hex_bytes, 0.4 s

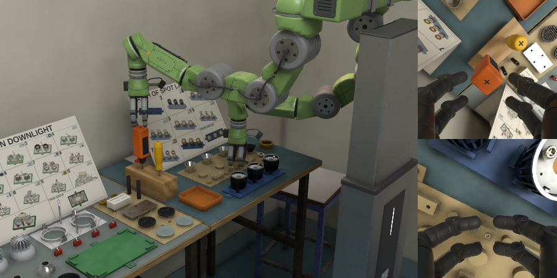R 109 958 2010, 0 100 0, -21 0 -98, 13, tips 18 -14 130, 18 15 131, -18 14 131, -18 -14 130. L -231 738 1898, 0 100 0, 6 0 -100, 52, tips 18 34 147, 18 -34 147, -18 -34 146, -18 34 147. Base. Camera 995, 0 39 92, 100 0 0

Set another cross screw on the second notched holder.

7FE7F9886800800800E618008008008008008008008008008008008007FC7FD80380080080095E800800800800800800800800800800800800800800800
